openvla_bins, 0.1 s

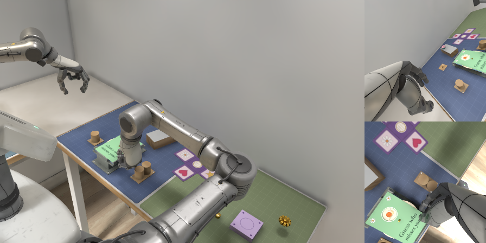R -219 123 1068, -63 17 76, 39 91 11, 6, tips 17 40 135, 27 62 136, 7 62 136, -11 44 65. L -425 -124 1172, -7 82 57, -87 23 -44, 47, tips 13 -19 134, 26 -82 135, 7 -82 135, -11 -44 71. Base. Camera 1614, 7 -82 -57

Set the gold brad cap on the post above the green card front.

130 129 126 128 127 128 16 128 128 128 128 128 128 128 128 128 128 128 129 128 128 128 128 128 128 115 128 128 128 128 128 128 128 128 128 128 128 128 128 128 128
